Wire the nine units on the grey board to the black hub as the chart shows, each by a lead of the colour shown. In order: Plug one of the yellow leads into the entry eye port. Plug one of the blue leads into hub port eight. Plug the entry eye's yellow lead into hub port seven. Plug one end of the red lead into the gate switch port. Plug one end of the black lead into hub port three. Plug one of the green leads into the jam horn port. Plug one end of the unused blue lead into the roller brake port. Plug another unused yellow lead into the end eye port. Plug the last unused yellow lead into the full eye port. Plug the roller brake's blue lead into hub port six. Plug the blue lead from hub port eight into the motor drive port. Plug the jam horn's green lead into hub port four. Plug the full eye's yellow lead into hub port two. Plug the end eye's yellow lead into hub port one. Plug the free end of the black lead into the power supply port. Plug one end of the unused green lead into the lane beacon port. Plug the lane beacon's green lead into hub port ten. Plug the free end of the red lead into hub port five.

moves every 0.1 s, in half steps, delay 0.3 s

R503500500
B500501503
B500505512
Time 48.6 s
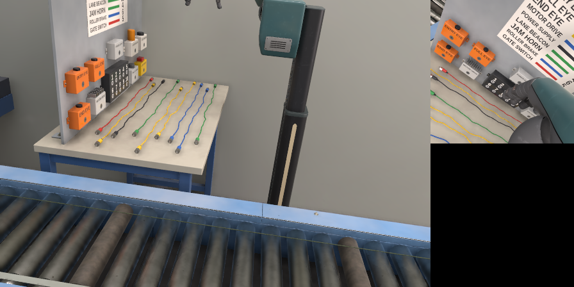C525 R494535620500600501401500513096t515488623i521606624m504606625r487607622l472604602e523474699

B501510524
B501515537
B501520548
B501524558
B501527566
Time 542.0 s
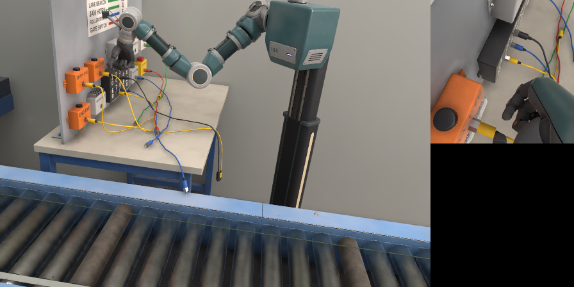C525 R409603614457582462512547588009t517530606i518564607m507544574r490540566l479539559e495602616

hold
hold
hold
hold
hold
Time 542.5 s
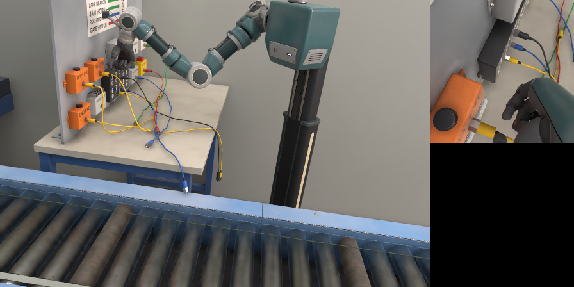C525 R409603614457582462512547588009t517530606i518564607m507544574r490540566l479539559e495602616

hold
hold
hold
hold
hold
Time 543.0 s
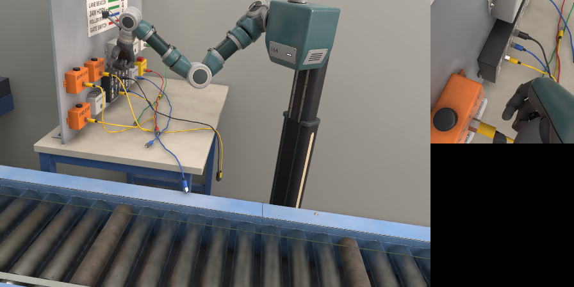C525 R409603614457582462512547588009t517530606i518564607m507544574r490540566l479539559e495602616

hold
hold
hold
hold
hold
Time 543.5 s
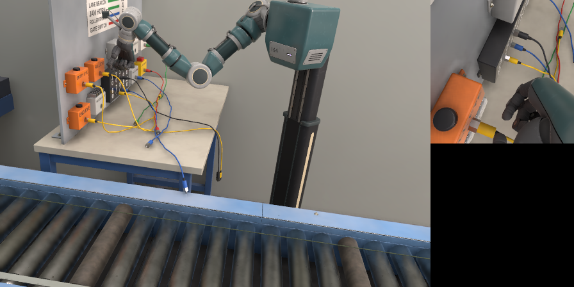C525 R409603614457582462512547588009t517530607i518564607m507544574r490540566l479539559e495602616

hold
hold
hold
hold
hold
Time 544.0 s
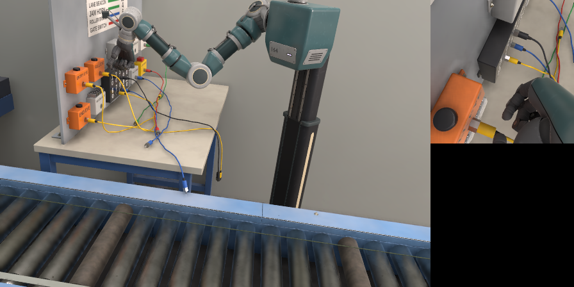C525 R409603614457582462512547588009t517530606i518564607m507544574r490540566l479539559e495602616

hold
hold
hold
hold
hold
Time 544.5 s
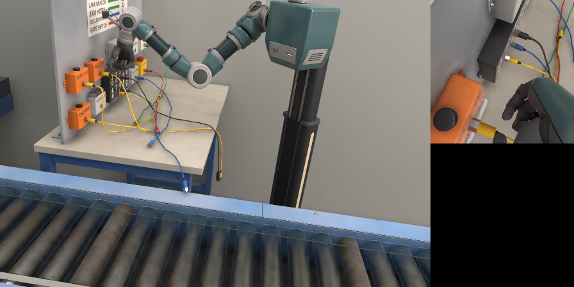C525 R409603614457582462512547588009t517530606i518564607m507544574r490540566l479539559e495602616

hold
hold
hold
hold
hold
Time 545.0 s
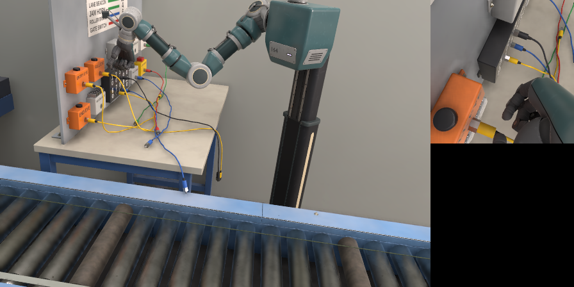C525 R409603614457582462512547588009t517530606i518564607m507544574r490540566l479539559e495602616

hold
hold
hold
hold
hold
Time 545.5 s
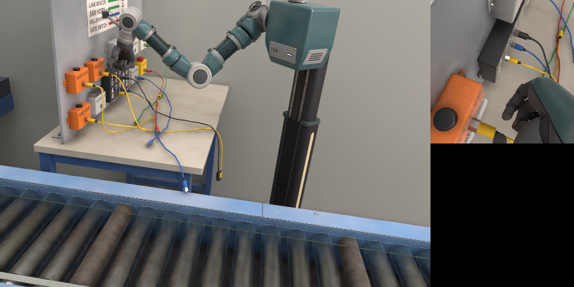C525 R409603614457582462512547588009t517530606i518564607m507544574r490540566l479539559e495602616

hold
hold
hold
hold
hold
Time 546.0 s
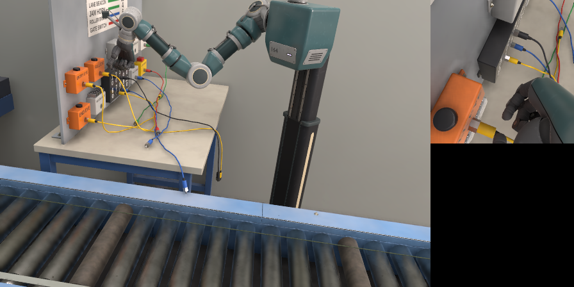C525 R409603614457582462512547588009t517530606i518564607m507544574r490540566l479539559e495602616

hold
hold
hold
hold
hold
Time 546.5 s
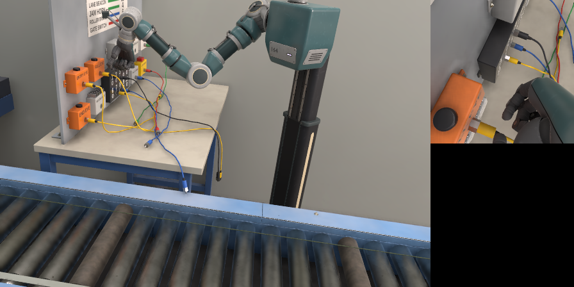C525 R409603614457582462512547588009t517530606i518564607m507544574r490540566l479539559e495602616

hold
hold
hold
hold
hold
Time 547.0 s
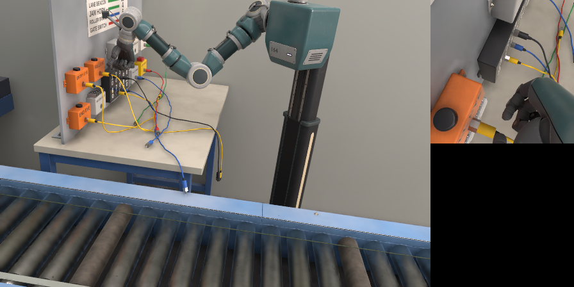C525 R409603614457582462512547588009t517530606i518564607m507544574r490540566l479539559e495602616

hold
hold
hold
hold
hold
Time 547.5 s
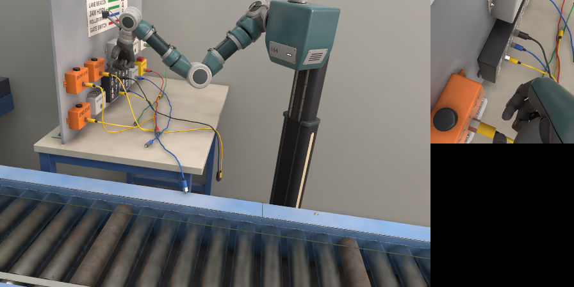C525 R409603614457582462512547588009t517530606i518564607m507544574r490540566l479539559e495602616

hold
hold
hold
hold
hold
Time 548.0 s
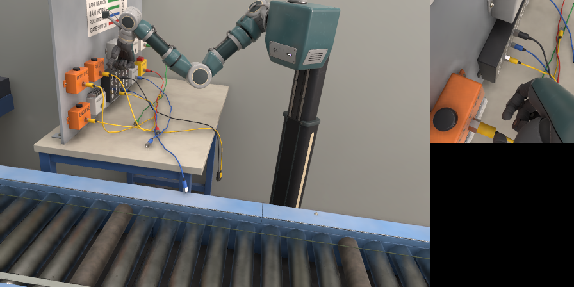C525 R409603614457582462512547588009t517530606i518564607m507544574r490540566l479539559e495602616

hold
hold
hold
R515482504500498503500t500497500i500502500e506496479
R530468507502494504500e515496461
